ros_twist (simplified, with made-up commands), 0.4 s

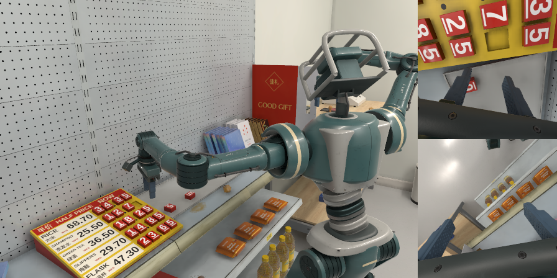R 347 -231 1262, 0 0 -100, 0 100 0, 110. L 328 604 1018, 12 2 -99, 98 13 12, 50. Base. Camera -777 798 1561, 89 -35 -30, -38 -92 -4

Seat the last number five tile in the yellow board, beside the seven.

right_twist: {linear: {x: 0.000, y: 0.000, z: 0.000}, angular: {x: 0.00, y: 0.00, z: 0.00}}
right_gripper: {position: 0.110}
left_twist: {linear: {x: 0.067, y: -0.234, z: -0.041}, angular: {x: 0.06, y: 0.18, z: -1.61}}
left_gripper: {position: 0.050}
cmd_vel: {linear: {x: 0.000, y: 0.000}, angular: {z: 0.000}}
